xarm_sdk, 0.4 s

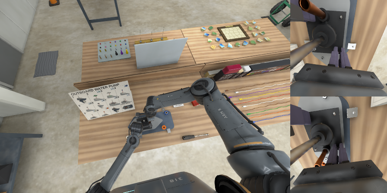R 359 -72 82, -4 4 -100, 100 5 -4, 9. L 284 22 81, 3 -4 -100, -99 14 -4, 9. Base. Head -12 69. Camera 215 -11 967, 35 -7 -93, -20 -98 0
right.set_servo_cartesian([359.1, -71.8, 82.0, -177.9, -2.6, 92.8])
right.set_gripper_position(83)
left.set_servo_cartesian([284.0, 21.6, 80.8, -177.8, -1.8, -98.4])
left.set_gripper_position(83)
base.move(0.0, 0.0, 0.0)
head.move(-11.6, 68.8)

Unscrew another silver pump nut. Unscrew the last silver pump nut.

right.set_servo_cartesian([360.1, -72.9, 81.0, -178.1, -2.2, 96.1])
right.set_gripper_position(218)
left.set_servo_cartesian([284.3, 22.3, 80.4, -178.0, -2.2, -95.1])
left.set_gripper_position(219)
base.move(-0.1, 0.2, 0.0)
